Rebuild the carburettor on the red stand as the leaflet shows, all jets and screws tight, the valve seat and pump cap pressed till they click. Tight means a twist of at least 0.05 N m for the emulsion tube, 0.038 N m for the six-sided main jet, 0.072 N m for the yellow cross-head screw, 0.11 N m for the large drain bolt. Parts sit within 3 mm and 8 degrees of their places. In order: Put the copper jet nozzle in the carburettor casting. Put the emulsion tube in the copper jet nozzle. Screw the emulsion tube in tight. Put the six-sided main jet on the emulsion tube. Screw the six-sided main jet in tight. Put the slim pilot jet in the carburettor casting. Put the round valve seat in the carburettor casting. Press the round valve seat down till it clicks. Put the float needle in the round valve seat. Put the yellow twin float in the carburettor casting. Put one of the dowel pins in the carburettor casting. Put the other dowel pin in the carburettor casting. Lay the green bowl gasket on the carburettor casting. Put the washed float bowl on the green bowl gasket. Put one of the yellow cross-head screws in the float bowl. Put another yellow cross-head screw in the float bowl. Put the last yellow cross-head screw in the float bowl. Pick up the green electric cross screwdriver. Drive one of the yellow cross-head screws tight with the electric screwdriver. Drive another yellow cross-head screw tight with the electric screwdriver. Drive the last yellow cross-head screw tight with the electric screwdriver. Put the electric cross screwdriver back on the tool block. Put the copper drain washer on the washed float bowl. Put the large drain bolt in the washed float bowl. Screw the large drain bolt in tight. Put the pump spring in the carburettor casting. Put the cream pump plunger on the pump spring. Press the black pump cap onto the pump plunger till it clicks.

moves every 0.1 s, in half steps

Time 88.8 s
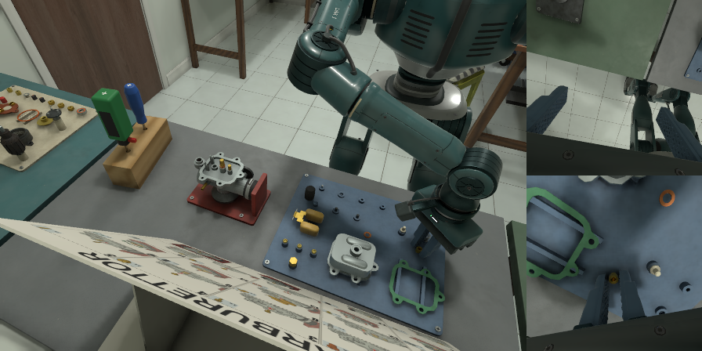C546 R577638332499600500464500593010e523563379 L660565329499600500407500537110e718541366

hold
hold
hold
R500480500
R496456502
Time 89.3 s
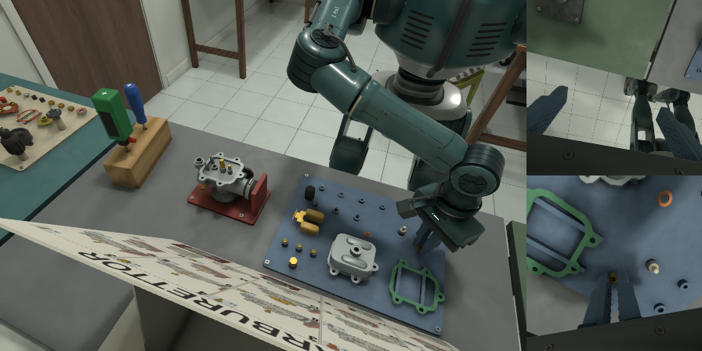C546 R577635332499600500464500593010e522562379 L660565329499600500407499537110e718541366

R483434506502504499500
R466424513502508499500e464448517
R437440526500514500500
R413462536500518500500
R401474540502522499500
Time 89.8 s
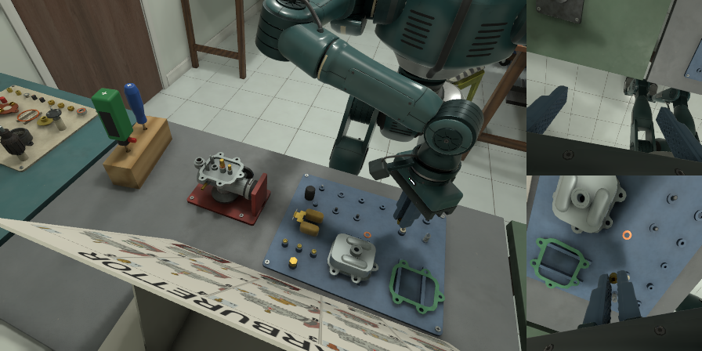C546 R561620338500600500475500597010e508551385 L660565329499600500407499537110e718541366

R402476537503522501500
R402476537501522502500
R403478539500522500500
R401478540502522499500
R401478540503522501500
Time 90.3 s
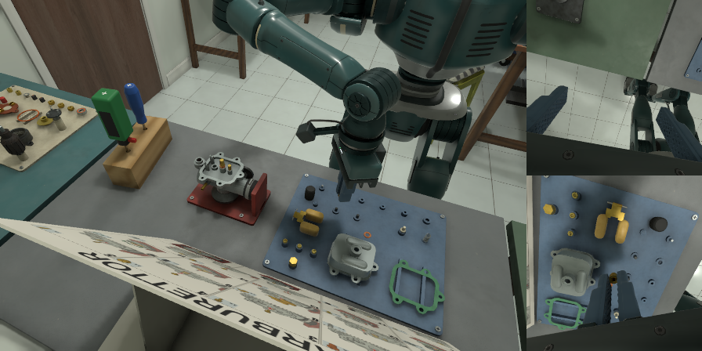C546 R534614348500600501496499600010e489548403 L660565329499600500407499537110e718541366

R401476540501522502500
R403476539500520500500e457488578
R403478539500520500500e463490577
R400480538501522502500e471494574
R400484538503522501500
